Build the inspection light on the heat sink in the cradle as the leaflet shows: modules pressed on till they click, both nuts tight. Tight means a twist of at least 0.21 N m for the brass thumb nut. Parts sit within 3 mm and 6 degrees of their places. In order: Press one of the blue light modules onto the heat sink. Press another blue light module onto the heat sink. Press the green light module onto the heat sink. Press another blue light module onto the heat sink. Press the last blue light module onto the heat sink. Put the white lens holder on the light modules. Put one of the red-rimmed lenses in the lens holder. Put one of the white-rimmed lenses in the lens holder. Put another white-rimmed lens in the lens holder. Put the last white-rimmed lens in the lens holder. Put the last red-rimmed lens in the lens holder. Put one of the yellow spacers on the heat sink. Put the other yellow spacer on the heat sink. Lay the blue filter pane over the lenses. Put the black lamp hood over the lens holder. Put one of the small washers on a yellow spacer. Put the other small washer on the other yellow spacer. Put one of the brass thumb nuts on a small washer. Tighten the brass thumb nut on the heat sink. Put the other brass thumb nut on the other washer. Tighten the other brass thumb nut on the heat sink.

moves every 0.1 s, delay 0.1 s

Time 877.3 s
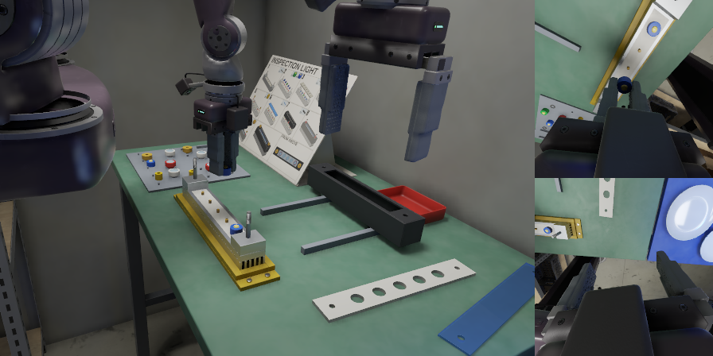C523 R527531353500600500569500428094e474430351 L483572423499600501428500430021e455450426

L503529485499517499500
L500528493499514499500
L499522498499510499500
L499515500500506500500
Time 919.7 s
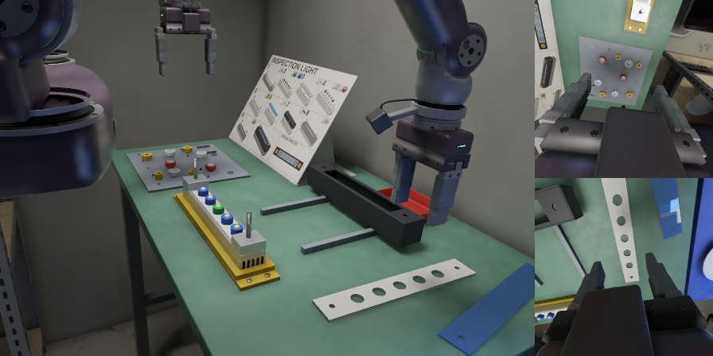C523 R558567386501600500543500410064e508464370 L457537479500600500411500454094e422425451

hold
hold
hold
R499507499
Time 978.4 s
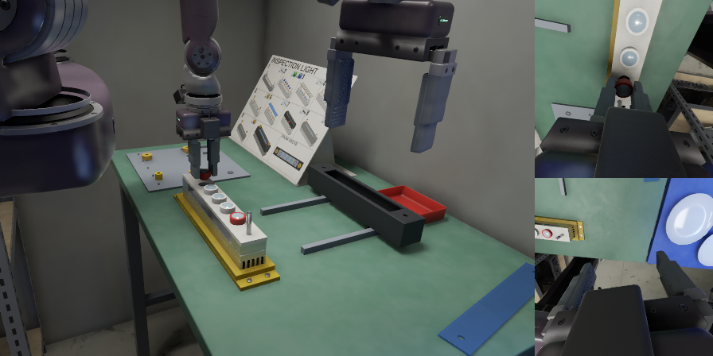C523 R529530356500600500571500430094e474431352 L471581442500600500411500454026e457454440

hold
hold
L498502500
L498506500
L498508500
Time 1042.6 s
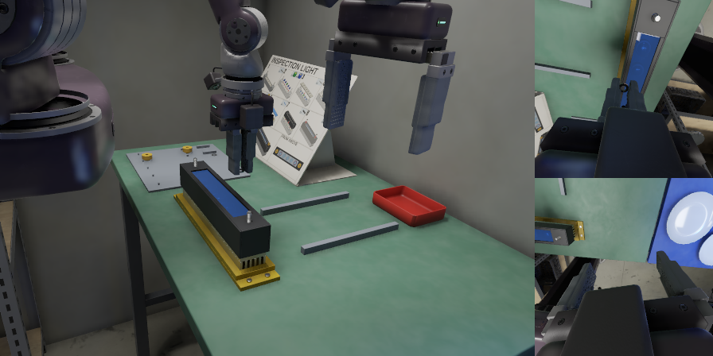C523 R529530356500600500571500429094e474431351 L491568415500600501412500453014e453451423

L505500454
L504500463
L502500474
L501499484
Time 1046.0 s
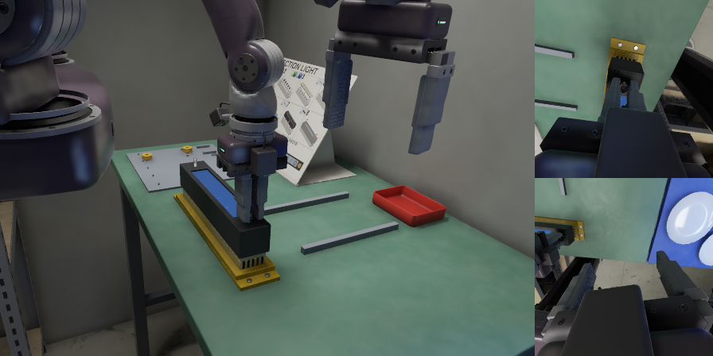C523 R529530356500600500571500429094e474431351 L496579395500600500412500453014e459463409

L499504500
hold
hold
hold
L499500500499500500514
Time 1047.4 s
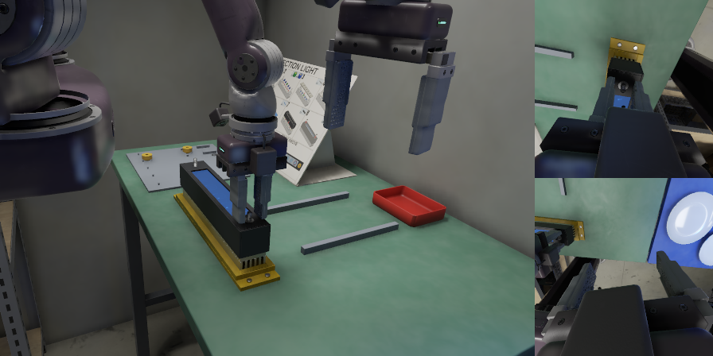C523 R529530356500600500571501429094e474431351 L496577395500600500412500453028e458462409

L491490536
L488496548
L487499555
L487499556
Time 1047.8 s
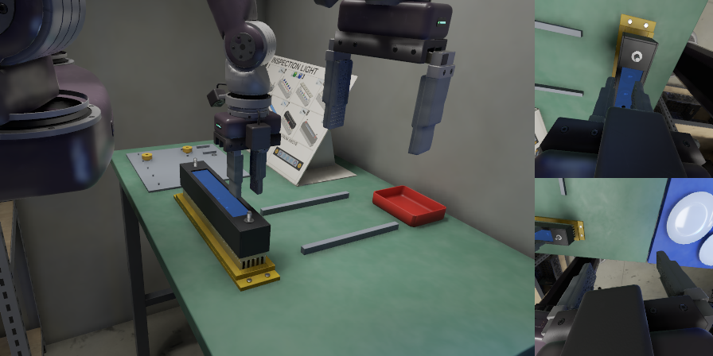C523 R529530356500600501571501429094e474431351 L493573408500600500412500453028e456456418

L486499556
L486499556
L486500557
L486500557
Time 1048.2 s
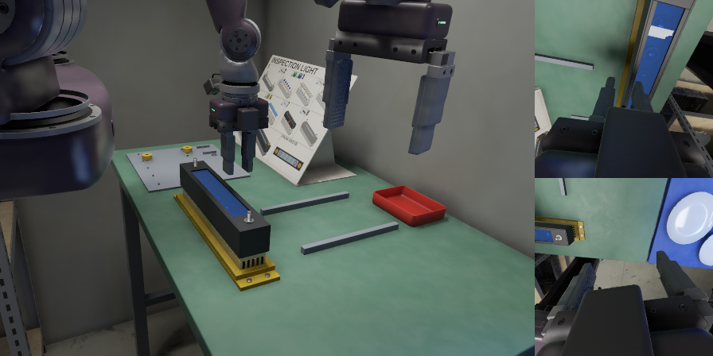C523 R529530356500600501571501429094e474431351 L488572431500600499412500453028e454453432

L486500557
L486500556
L486499556
L487499556
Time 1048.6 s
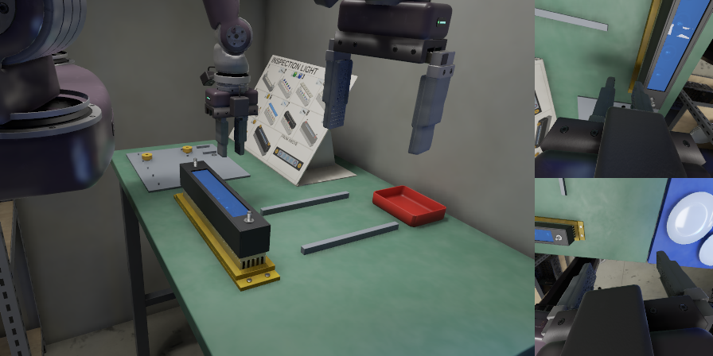C523 R529530356500600501571501429094e474431351 L483573454500600499412499453028e452452447

L487499557
L487500557
L487500557
L486499557
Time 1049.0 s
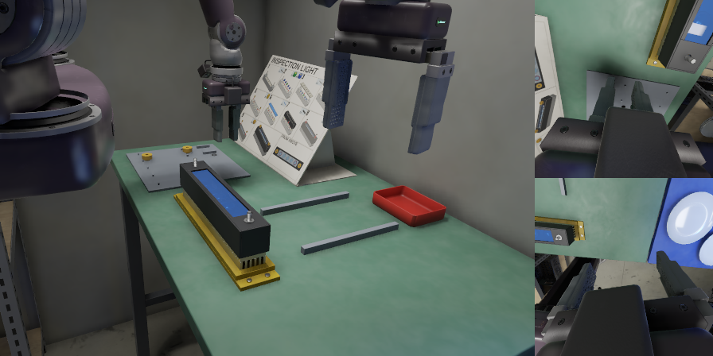C523 R529530356500600501571501429094e474431351 L478573478500600499412499453028e448454461

L486499556
L486501556
L487505556
L487511554
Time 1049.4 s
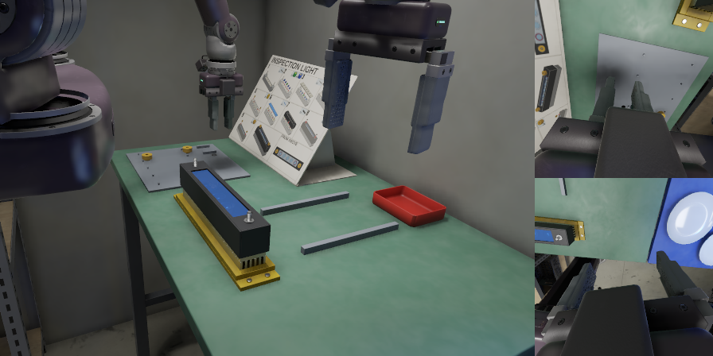C523 R529530356500600500571500429094e474431351 L473573501500600499412499453028e444457474

L488521550
L490530543
L493535529
L496533517
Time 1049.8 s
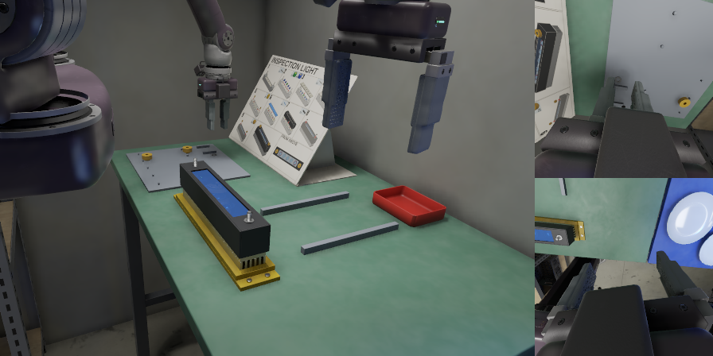C523 R529530356500600500571500429094e474431351 L469579519499600499412499453028e441469487

L498525507
L499516502
L500507500
hold
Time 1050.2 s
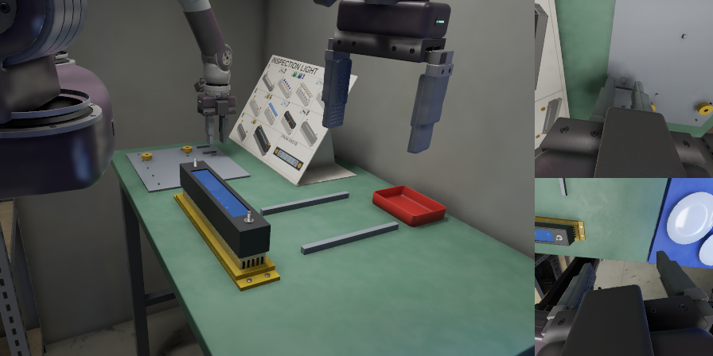C523 R529530356500600500571500429094e474430351 L467592526499600499412499453028e442479491

L500500499
hold
hold
hold
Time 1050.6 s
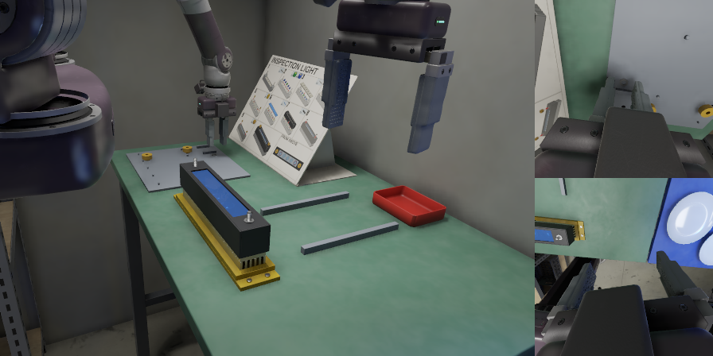C523 R529530356500600500571500429094e474431351 L467593526499600500412499453028e442479491

hold
L500498498
hold
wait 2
L498504500
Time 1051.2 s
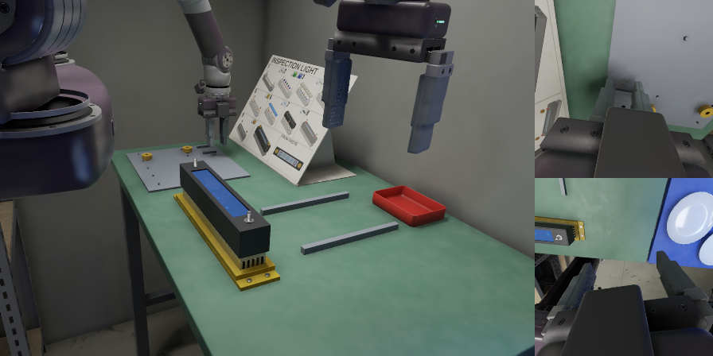C523 R529530356500600500571500429094e474431351 L467593525499600500412500453028e443479491

L497509501
L497514501
L497516501
L498513500
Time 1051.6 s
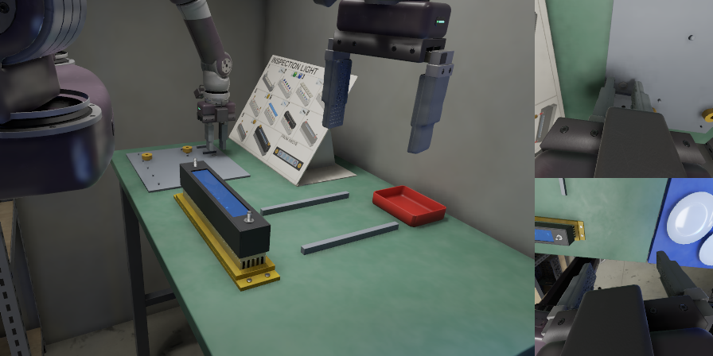C523 R529530356500600500571500429094e474431351 L467598526499600500412499453028e443482492

L498509499
L499505500
L499505499
hold
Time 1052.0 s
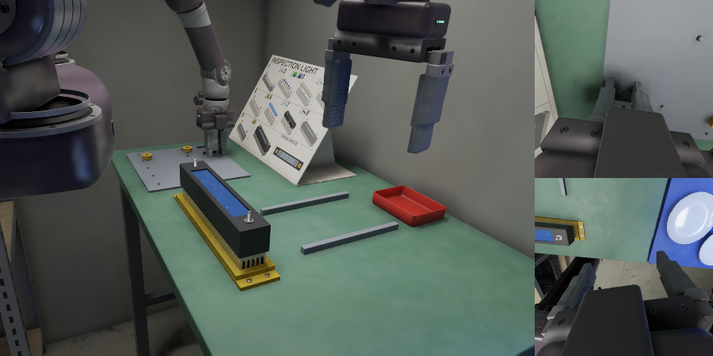C523 R529530356500600500571500429094e474431351 L466602526499600500412499453028e443486493

hold
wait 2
L500499499500500500472
hold
hold
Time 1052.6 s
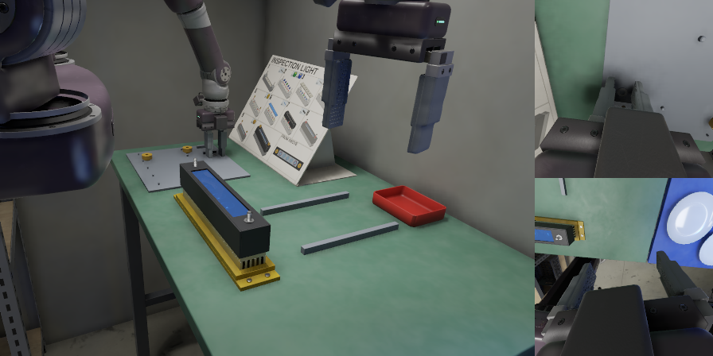C523 R529530356500600500571500429094e474431351 L466602526500600500412500453016e443487493

hold
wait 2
L499492500
L499482499
L499468498
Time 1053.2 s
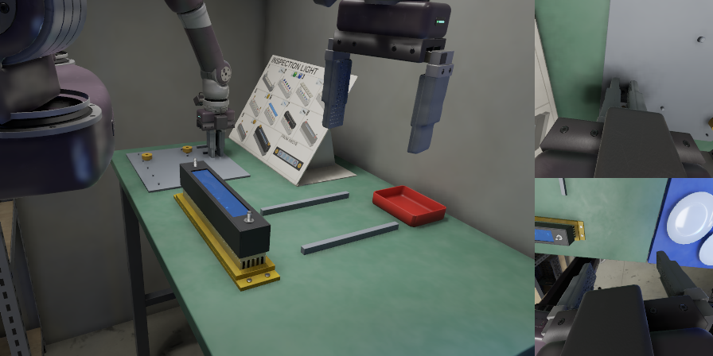C523 R529530356500600500571500429094e474431351 L466601526500600500412500453015e443486493

L499456496
L499449492499501500500
L499447487499501500500
L500450479
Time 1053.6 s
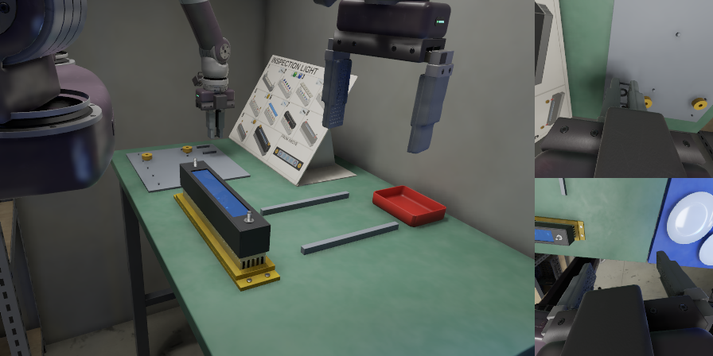C523 R529530356500600500571500429094e474431351 L466588525500600501412500453015e441472489

L500456469
L500468458
L500480450
L500491446
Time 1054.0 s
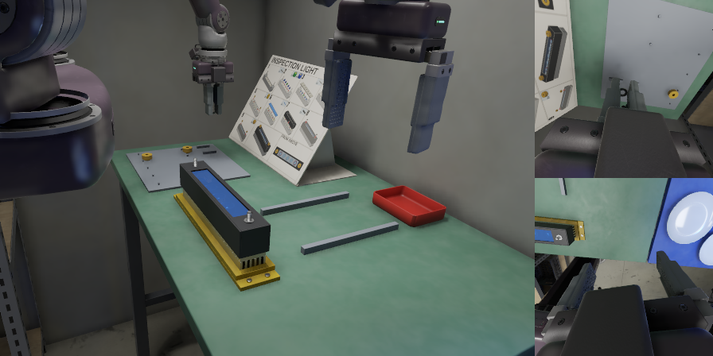C523 R529530356500600500571500429094e474431351 L466567513500600501411501453015e438455478

L500497445
L500500444
L500500444
L500500444
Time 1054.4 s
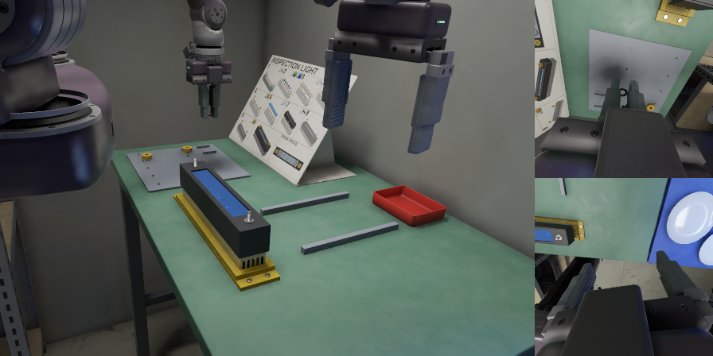C523 R529530356500600500571500429094e474431351 L467565491500600501412500453015e438448466

L500500444499501500500
L500500445
L499500447
L499499454
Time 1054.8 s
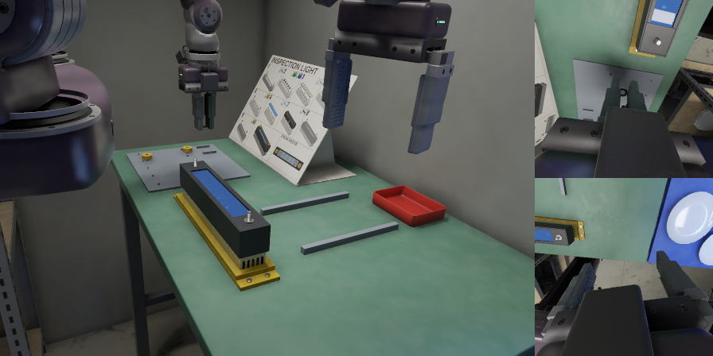C523 R529530356500600500571500429094e474431351 L467565471500600501411500454015e439444453

L499500462
L500500474
L500500484
L499499492
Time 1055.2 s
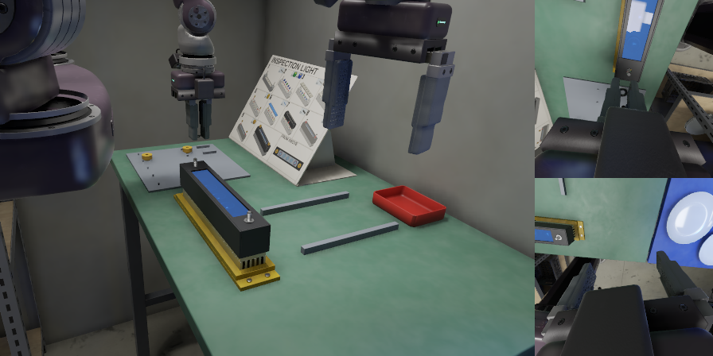C523 R529530356500600500571500429094e474431351 L467565452500600501411500454015e440443444

hold
hold
hold
hold
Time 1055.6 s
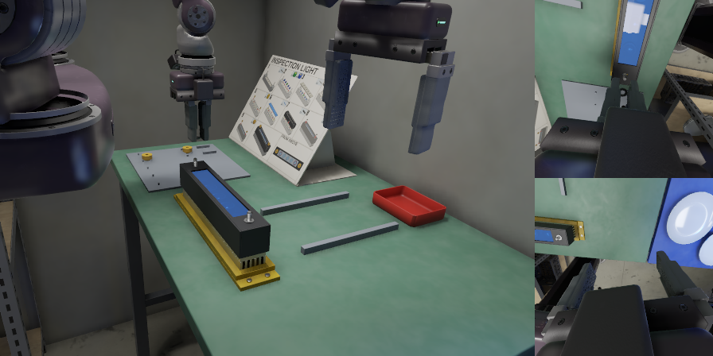C523 R529530356500600500571500429094e474431351 L467565450500600500411500454015e440443443

L499506499
L498512499
L497519499
L497521499
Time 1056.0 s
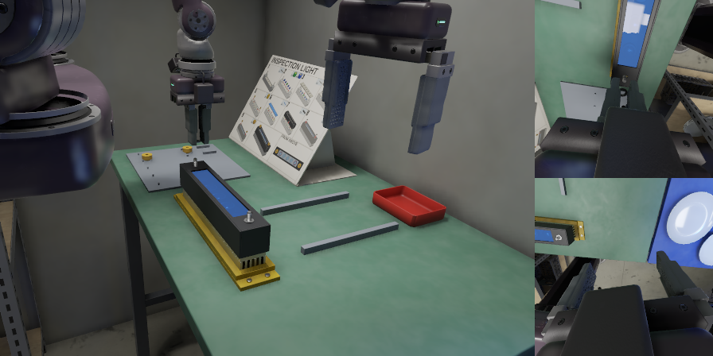C523 R529530356500600500571500429094e474431351 L467567450500600500411500454015e442444444

L498518499
L498512500
L498507500
L499505500
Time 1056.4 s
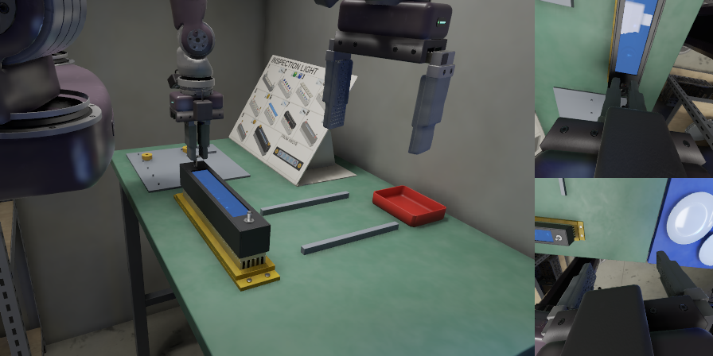C523 R529530356500600500571500429094e474431351 L466575450500600500411500454014e447450445

hold
hold
hold
L498499500
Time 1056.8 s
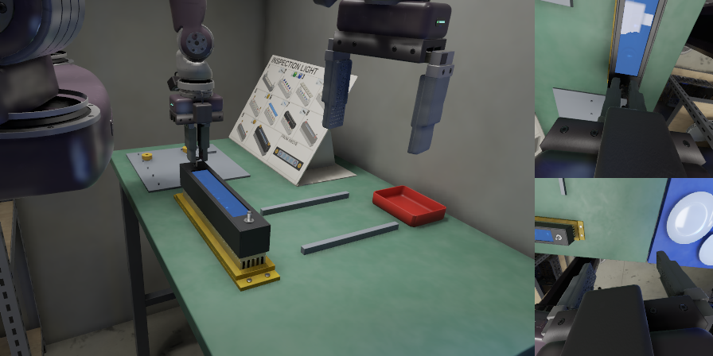C523 R529530356500600500571500429094e474431351 L466576450500600500411500454014e447451445

L498497500
L498498501
L497500501
L497502501
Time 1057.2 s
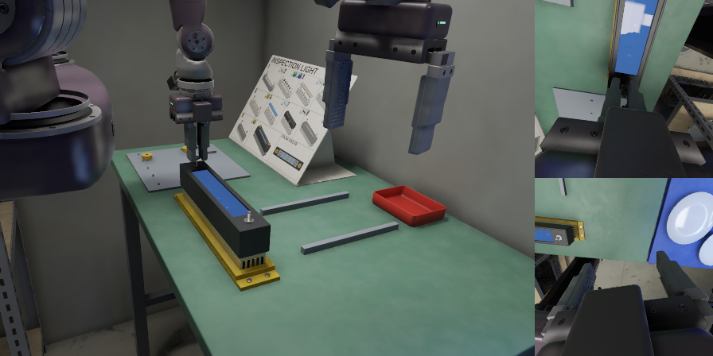C523 R529530356500600500571500429094e474431351 L466575450500600500411500454014e447450445

L498503501
hold
hold
hold
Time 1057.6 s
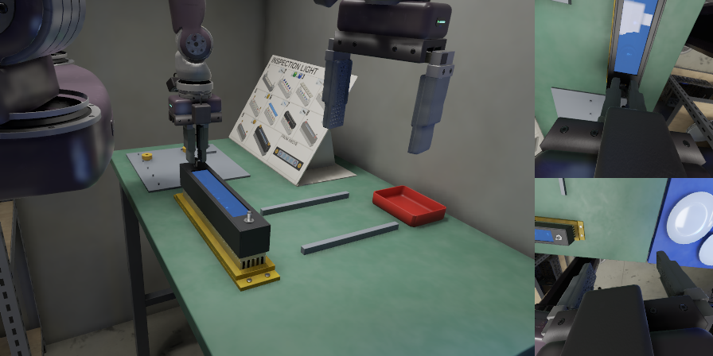C523 R529530356500600500571500429094e474431351 L465577451500600500411500454014e447451446

hold
L499502499
L499506499
L499508500
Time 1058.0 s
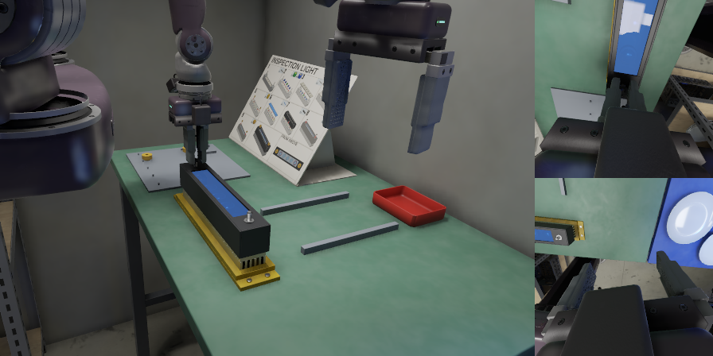C523 R529530356500600500571500429094e474431351 L465577450500600500411500454014e448451446

L499507500
L499504500
hold
hold
